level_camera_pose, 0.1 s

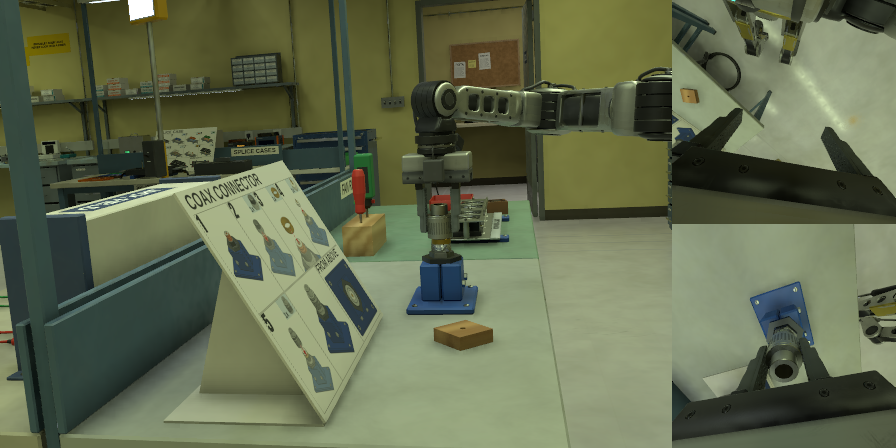R 161 211 1263, -1 100 0, 96 1 -29, 41. L 454 -32 743, 0 100 0, 39 0 -92, 110. Camera 347, -1 15 99, 100 7 0
R540553566499600500596501471041 L613492436500600500539500408110

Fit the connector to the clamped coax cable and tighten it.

R540554566499600500596501471029
